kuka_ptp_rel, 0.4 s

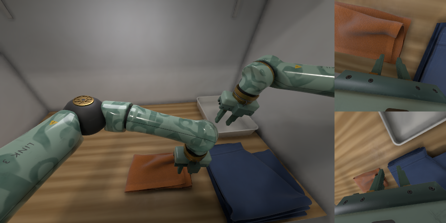R joints 118 50 -107 104 -104 85 -144, 523 -221 974, 12 17 -98, -15 -97 -19, 35. L joints 97 -4 -102 92 119 -102 131, 386 -68 849, -1 12 -99, 4 -99 -12, 34. Torso joints 267. Base. Head 0 40. Camera 181 0 1311, 76 0 -65, 0 -100 0

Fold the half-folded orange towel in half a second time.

L: PTP_REL {A1 -0.45, A2 0.19, A3 -0.27, A4 0.27, A5 -0.69, A6 0.50, A7 0.23}
